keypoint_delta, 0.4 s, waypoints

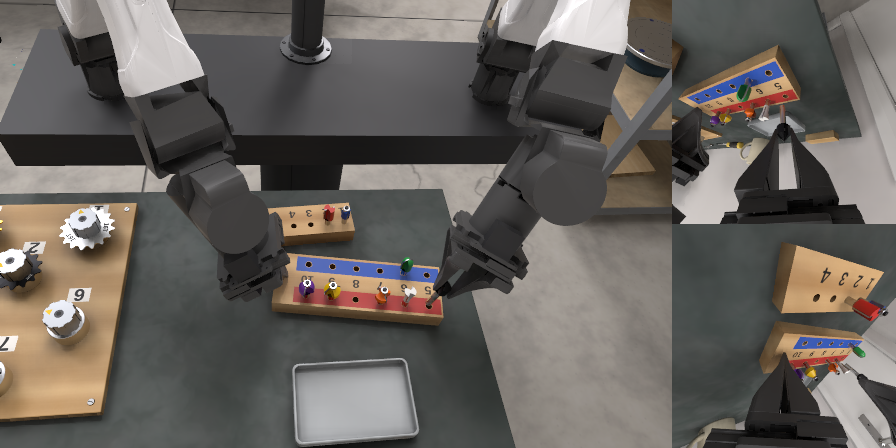R -14 552 320, 51 84 -21, 85 -45 27, 0. L 181 501 280, -38 79 -47, 89 18 -42, 16. Camera 577, 8 81 58, 100 -10 0

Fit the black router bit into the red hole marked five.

R500500500500499500500499500 L493492491499512523517515515
